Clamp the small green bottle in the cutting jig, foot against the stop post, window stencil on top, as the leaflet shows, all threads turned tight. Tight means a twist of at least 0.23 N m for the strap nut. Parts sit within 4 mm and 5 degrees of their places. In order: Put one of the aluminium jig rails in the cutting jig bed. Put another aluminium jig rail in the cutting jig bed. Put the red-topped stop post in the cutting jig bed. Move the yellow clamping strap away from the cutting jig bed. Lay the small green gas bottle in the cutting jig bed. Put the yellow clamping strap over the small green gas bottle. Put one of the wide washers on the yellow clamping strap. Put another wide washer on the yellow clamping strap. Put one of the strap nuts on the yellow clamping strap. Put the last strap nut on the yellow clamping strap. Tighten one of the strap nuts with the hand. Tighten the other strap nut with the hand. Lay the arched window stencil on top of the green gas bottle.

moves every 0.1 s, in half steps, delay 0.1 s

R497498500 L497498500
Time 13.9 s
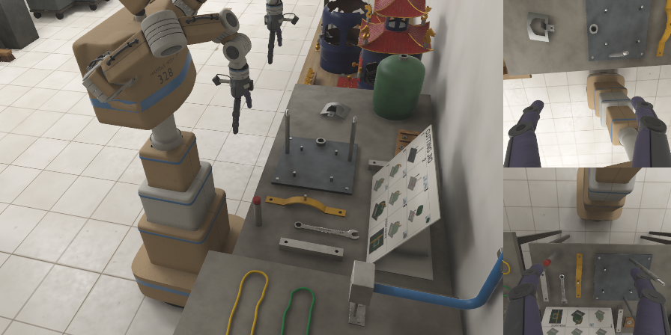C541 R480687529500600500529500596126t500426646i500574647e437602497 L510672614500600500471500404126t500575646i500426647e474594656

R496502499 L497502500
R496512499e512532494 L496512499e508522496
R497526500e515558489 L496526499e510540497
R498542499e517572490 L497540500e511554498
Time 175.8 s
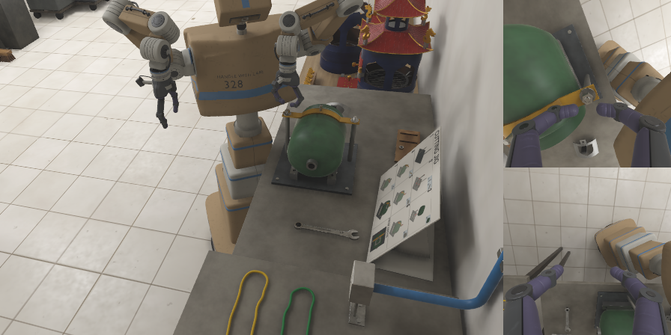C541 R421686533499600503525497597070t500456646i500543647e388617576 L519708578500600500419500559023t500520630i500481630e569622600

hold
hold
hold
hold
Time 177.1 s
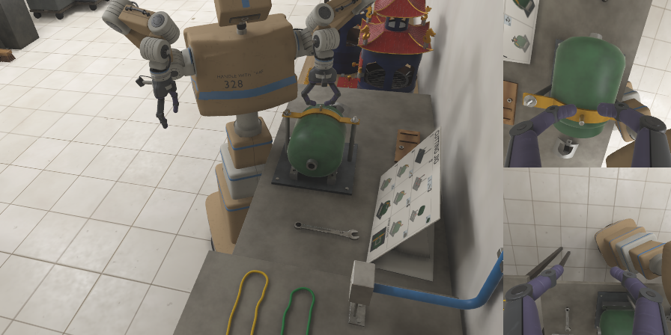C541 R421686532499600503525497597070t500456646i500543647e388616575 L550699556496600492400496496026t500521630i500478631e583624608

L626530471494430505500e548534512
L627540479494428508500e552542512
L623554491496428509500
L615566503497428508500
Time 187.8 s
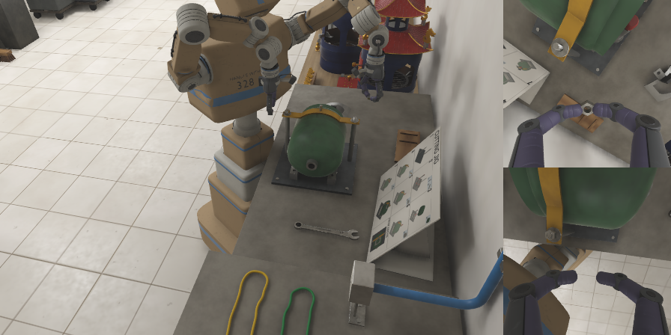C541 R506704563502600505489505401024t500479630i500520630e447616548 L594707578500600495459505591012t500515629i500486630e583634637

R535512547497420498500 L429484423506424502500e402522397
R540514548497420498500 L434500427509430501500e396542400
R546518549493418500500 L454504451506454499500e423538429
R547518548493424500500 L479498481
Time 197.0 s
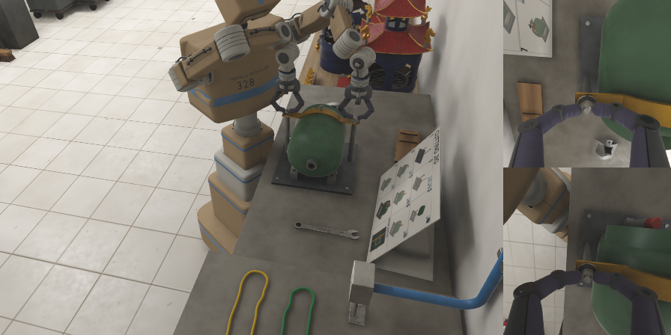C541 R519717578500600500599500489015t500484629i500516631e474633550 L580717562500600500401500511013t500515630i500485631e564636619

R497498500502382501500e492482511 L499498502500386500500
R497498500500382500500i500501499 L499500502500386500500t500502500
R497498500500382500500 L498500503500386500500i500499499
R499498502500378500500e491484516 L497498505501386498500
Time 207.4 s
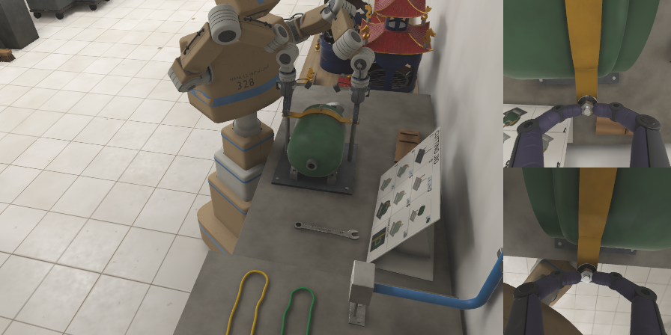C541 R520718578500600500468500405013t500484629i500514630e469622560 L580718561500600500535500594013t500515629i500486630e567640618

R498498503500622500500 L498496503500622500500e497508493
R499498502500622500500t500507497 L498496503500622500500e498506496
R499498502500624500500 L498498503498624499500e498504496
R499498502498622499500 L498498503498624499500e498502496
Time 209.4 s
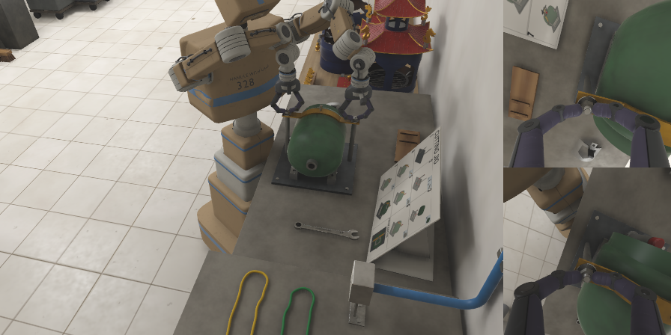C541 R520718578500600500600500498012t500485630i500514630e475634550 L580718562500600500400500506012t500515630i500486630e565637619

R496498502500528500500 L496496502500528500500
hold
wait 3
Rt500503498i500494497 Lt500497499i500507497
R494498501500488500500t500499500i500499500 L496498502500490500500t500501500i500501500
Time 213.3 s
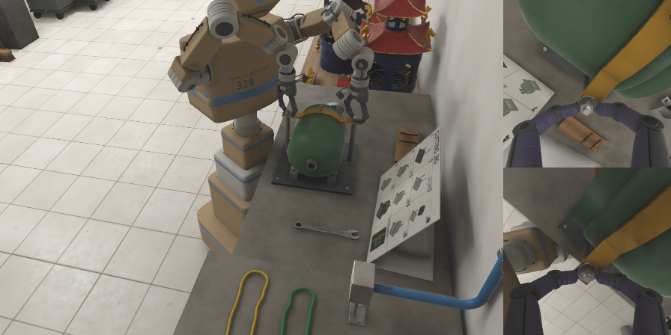C541 R519718578500600500543500410023t500480630i500519630e468620565 L580718562500600500459500591021t500519630i500481631e567642616

R499498502500504500500i500495500 L499498502498504499500
R499498502500518500500t500503500i500495500 L499498502500516500500t500502500i500501500
R499498502500536500500t500500499i500496498 L498498503500536500500t500499499i500505498
R499498502500570500500t500503497i500492495 L496498502501570498500t500495497i500509495
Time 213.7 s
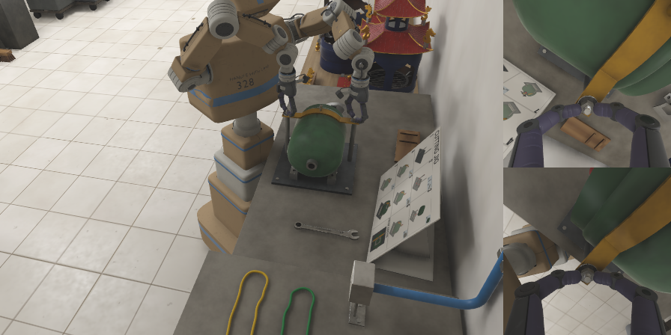C541 R519718578500600500535500406014t500485630i500515631e468620565 L580718561500600500467500594015t500517630i500485631e567642616

R499498502500600500500t500506496i500489493 L498498503500602500500t500493496i500511494
R498498503498618499500i500490494 L496498502500620500500e496494502
R498496503498622499500t500507497i500489495 L498498503500622500500t500493497i500511495
R499496502500620500500 L498498503500620500500e500504500
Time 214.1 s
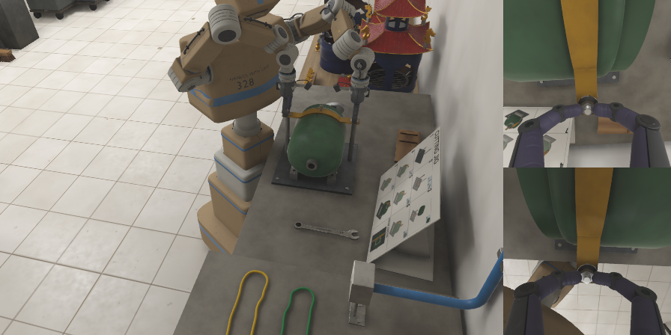C541 R519718578500600500465500406012t500485629i500514630e469622561 L580718561500600500538500593012t500515629i500487630e566640617

R499496502500622500500 L498498503500622500500e501508496
R497498500500622500500i500488494 L498498503500622500500t500493496i500512494e501508496
R497498500498624499500 L498500503500624500500e498504496
R497498500498624499500 L499500502500624500500e498504499
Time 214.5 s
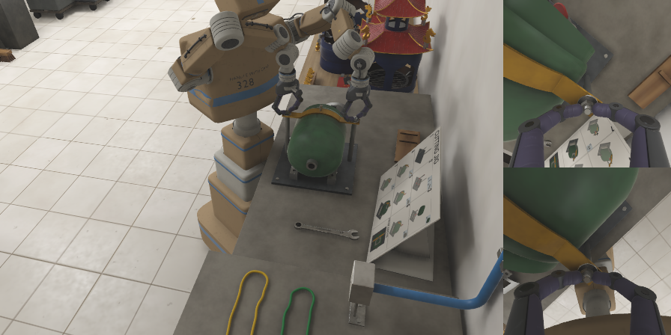C541 R520718578500600501406500466012t500485629i500514630e471626556 L580718562500600500595500531012t500515629i500487630e567640618

R497498500500622500500 L499498502500624500500e498504499
R497498500500622500500 L499498502500622500500e498506496
R497498500500622500500 L499500502500624500500e498506496
R497498500500622500500 L497500500498624499500e499506494
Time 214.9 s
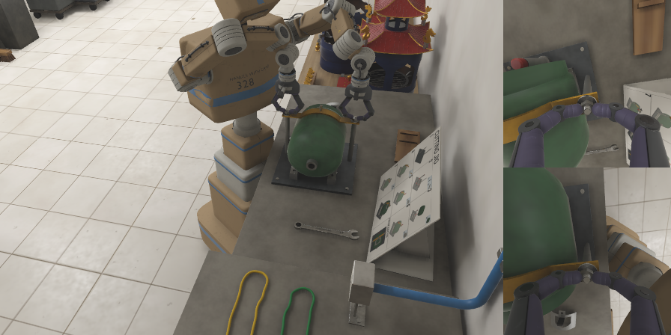C541 R520718578500600500414500551012t500485629i500514630e473630552 L580718562499600500585501447012t500515629i500486630e566639618

R497498500500622500500 L497498500498622499500e498504496
R497498500500620500500 L497498500500620500500e498504496
R497498500500622500500e504504498 L497500500500622500500e496506495
R497498500500620500500 L497500500500622500500e498504496
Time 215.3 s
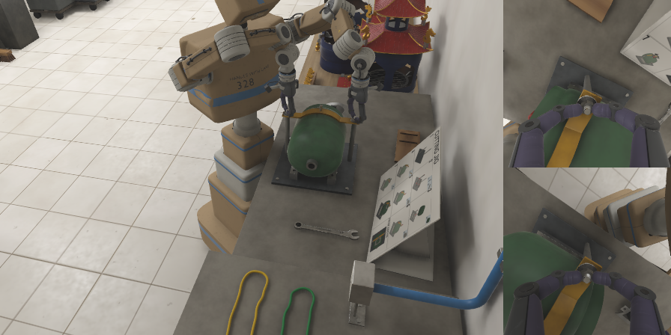C541 R520718578500600500484500599012t500485629i500514630e475634550 L580718562499600500512500401012t500515629i500486630e566639618

R497496500500620500500e499498502 L496498502498622499500e498506496
R497498500500622500500 L497498500500622500500e496506495
R496498502500620500500e497498500 L496498502500622500500e498504496
R496498502501620498500 L497500500500622500500
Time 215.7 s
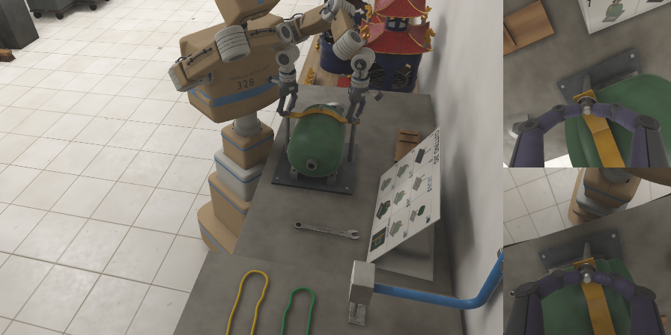C541 R520718578500600500565500576012t500485629i500514631e475634550 L580718562499600501432500426012t500514629i500486630e566639618

R496496502498624499500e498500499 L497500500498624499500e494494501
R496496502500622500500e500500500 L497500500500622500500
R496498502500614500500 L496498502500616500500
R496498502501572498500 L496498502500572500500
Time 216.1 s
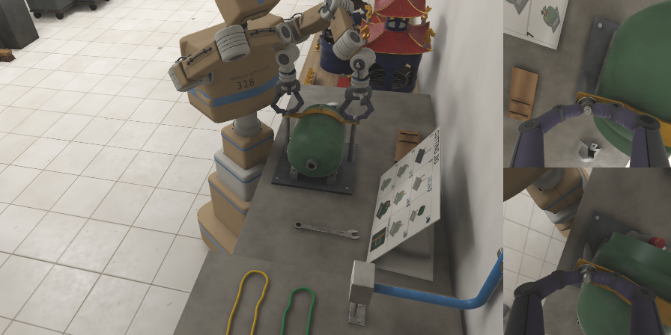C541 R520718578500600500600500500012t500485629i500514631e475634550 L580718561500600500400500505012t500515629i500486630e565637619

L496498502500530500500
hold
hold
Rt500505498i500491495 L496498502500498500500t500495498i500509495
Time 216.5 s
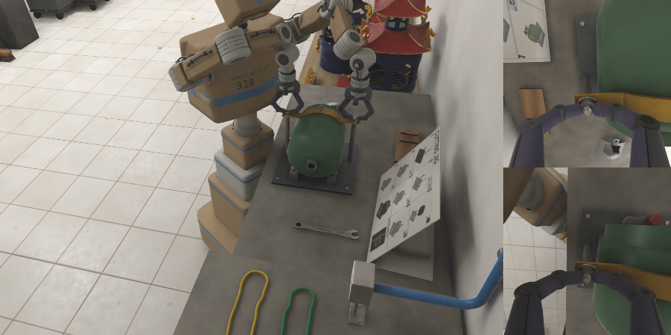C541 R520718578500600500597500477012t500486629i500514631e475635549 L580718561500600500404500528012t500515629i500486630e564636619

R496496502500488500500t500502499i500497498 L497498505500488500500t500498499i500503498
R496496502500450500500t500499500i500501500 L497498505500450500500t500501500i500499500
R497498500500410500500t500497500i500503500e493484510 L496500502500412500500t500503500i500497500
R497498500500390500500t500495500i500504500 L498500503500392500500t500505500i500496500
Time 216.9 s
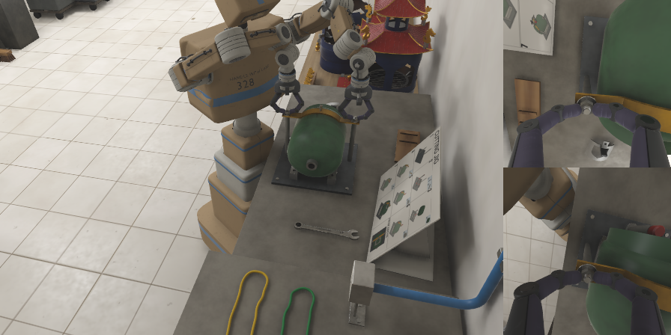C541 R519718578500600500600500500015t500485629i500516631e475635549 L580718562500600500400500504014t500515629i500485631e565636619

R496498502500386500500 L498498503500386500500
R499498502500386500500t500498500 L499498502500386500500t500502500
R497498500500388500500e491480516 L497498500501388498500i500499500
R497496500500386500500 L498498503501388498500
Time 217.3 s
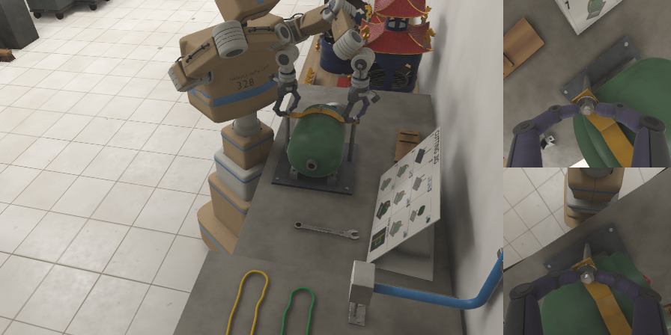C541 R519718578500600500568500573022t500480629i500519631e473631552 L580718562499600500428499431022t500520629i500481631e567640618

R497496500500384500500 L495498504500388500500t500500501e501514491
R499498502500388500500 L498498503500388500500e498506496
R499498502500388500500 L498498503500386500500e496504495
R497498500500386500500 L498498503500388500500e496504495
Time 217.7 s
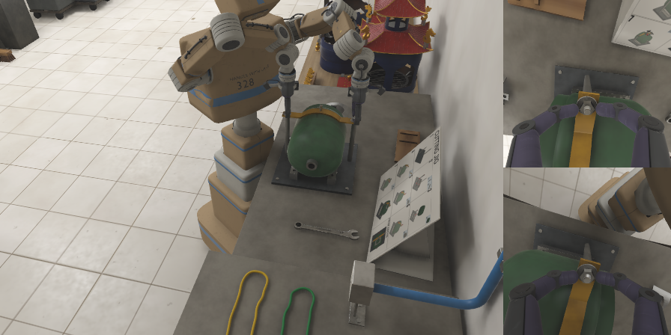C541 R519718578500600500493500600022t500480629i500519631e471627555 L580718562499600500501500400022t500520630i500481631e568643617

R497498500500384500500 L498498503500386500500e498502496
R496498502500388500500t500500501 L498498503501388498500e495502497
R499496502500386500500 L496498502500384500500
R499496502500388500500 L496498502500388500500e497508493
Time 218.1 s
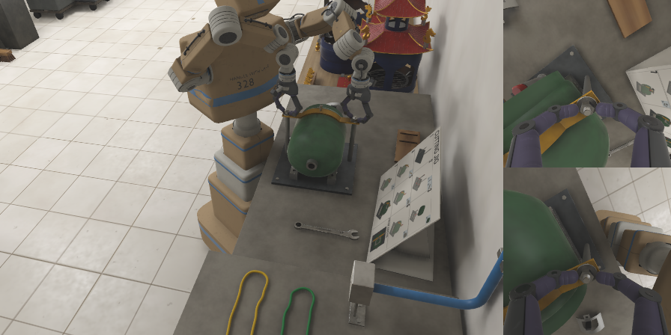C541 R519718578500600500422500562022t500480630i500519631e470623559 L580719562500600500574500433022t500520630i500481631e568642617

R499496502500386500500 L498498503500386500500e497502498
R497498500500384500500 L498498503500386500500e495500497
R497498500500386500500 L498498503500386500500e498504496
R497498500502386501500e499496504 L498496503500386500500e496502495
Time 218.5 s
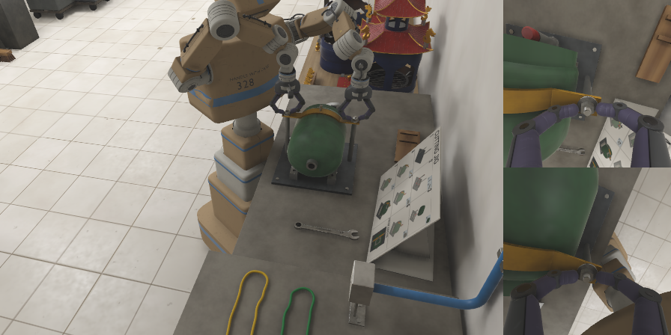C541 R519718578500600500401500485022t500480630i500519631e468621564 L580719562500600500600500508022t500520630i500481631e568643617

R497498500502386501500e503504492 L496498502500386500500e496502495
R497498500501388498500 L496498502500388500500e497502498
R499498502501384498500e500502497 L498498503500384500500
R498498503500386500500e502504497 L498496503500388500500e497508493
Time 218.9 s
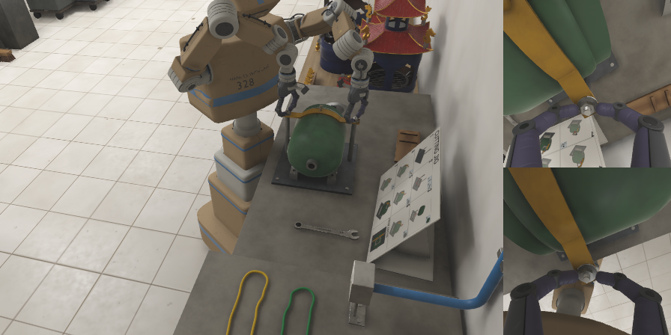C541 R519718578500600500444500417022t500480630i500519631e468620565 L580719562500600500562500578022t500520630i500481631e568642617

R499498502500386500500e503504495 L498498503500388500500e495502497
R497496500500388500500e502502497 L498498503500388500500e495500497
R497498500500394500500 L498498503500394500500e497502498
R497498500500432500500e503502500 L496498502500432500500
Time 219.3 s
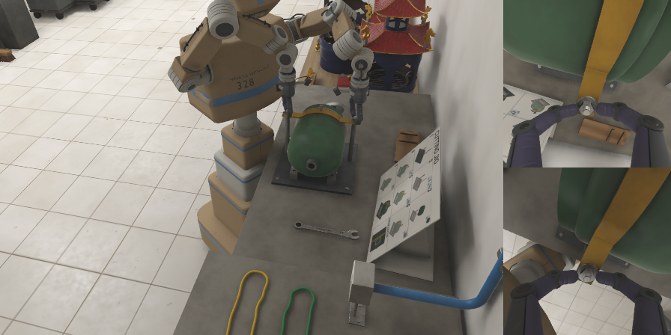C541 R519718578500600500522500403022t500480630i500519631e468620565 L580718562500600500485500599022t500520630i500481631e568643616

R497498500500474500500 L496498502500474500500
hold
hold
Rt500505500i500494500 Lt500495500i500505500
L499498502498502499500
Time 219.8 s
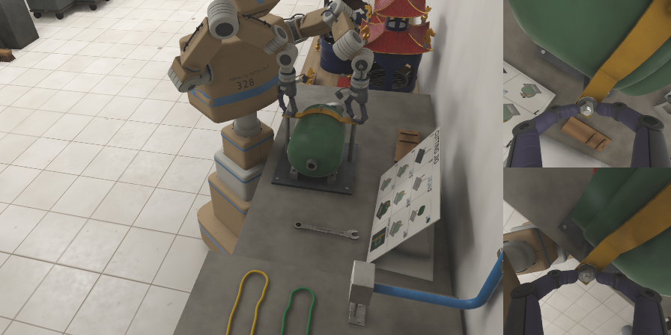C541 R519718578500600500542500409022t500480630i500519631e468620565 L580719562500600500465499594022t500520630i500481631e567643616

R499498502500502500500t500505500 Lt500496500i500505500
R499498502500504500500t500499499i500499499 L499496502500502500500t500502500i500505500
R499498502500508500500t500505496i500489494 L498498503500508500500t500498498i500505497
R499498502500518500500t500512492i500479486 L498498503500518500500t500490493i500515490
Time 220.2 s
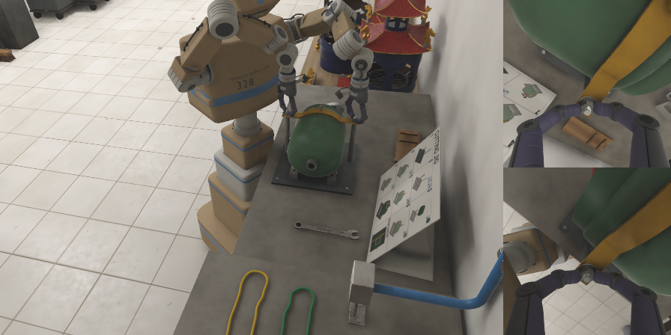C541 R519718578500600500541500409015t500484631i500515631e468620565 L580718561500600500466500594015t500516631i500485631e567643616

R498496503498552499500t500517489i500474481 L498498503500550500500t500484490i500523483
R498496503498588499500 L498496503500586500500t500484490i500524482
R498496503500606500500t500517489i500474481 L498496503500602500500t500482489i500525482
R499496502500614500500 L498496503500608500500i500526482e494494501
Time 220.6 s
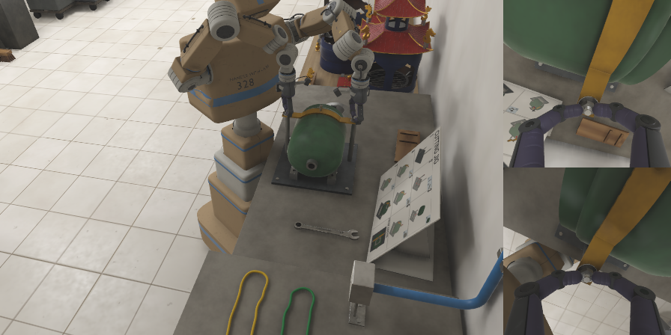C541 R519718578500600500507500400012t500485629i500513630e469621563 L580719561500600500500500600012t500515629i500487630e567641617

R499496502500614500500i500473481 L498496503500608500500e498502499
R499496502498614499500 L498496503500608500500i500526481e500506497
R499496502498614499500 L498496503500608500500
R499496502500612500500 L498496503500606500500e498504496
